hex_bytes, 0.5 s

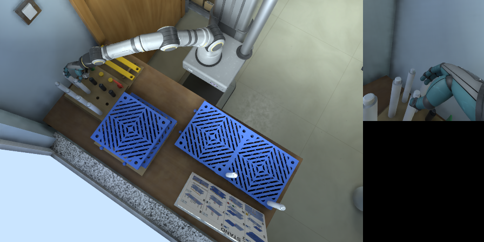R -529 1052 453, -33 86 -40, -90 -17 39, 45, tips 13 11 104, 18 68 105, 3 68 105. Base. Camera 1264, 0 98 22, 100 1 0

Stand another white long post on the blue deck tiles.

7B87E988480080080071F800800800800800800800800800800800800
